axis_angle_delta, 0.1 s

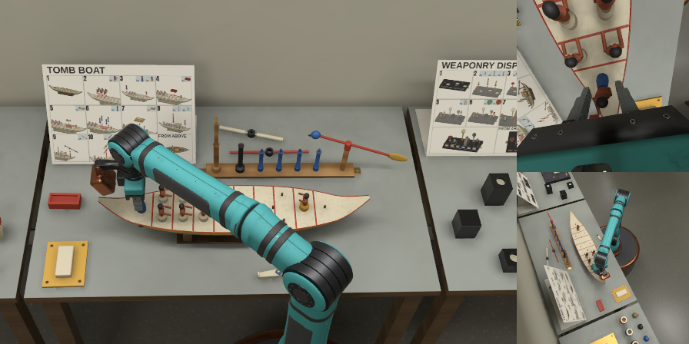R 485 339 139, 0 0 -100, -99 17 0, 44. Camera -588 331 1696, 57 -17 -81, -22 -97 5

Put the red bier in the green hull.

position: 0.0 0.0 2.2; rotation: 0.82 -0.57 -0.09 0.1
